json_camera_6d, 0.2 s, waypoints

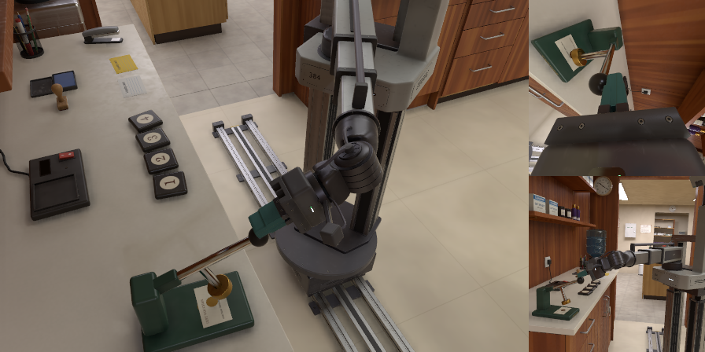R -8 79 692, -86 51 7, -40 -58 -71, 0. Base. Camera 1647, 0 -74 -67
{"arm": {"position": [-0.008, 0.079, 0.692], "rotation": [0.318, 0.639, -0.700, -0.403, -0.577, -0.710], "gripper": 0.000}, "base": [0.000, 0.000, 0.000]}

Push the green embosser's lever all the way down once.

{"arm": {"position": [-0.020, 0.066, 0.676], "rotation": [0.313, 0.643, -0.699, -0.295, -0.634, -0.715], "gripper": 0.000}, "base": [0.000, 0.000, 0.000]}
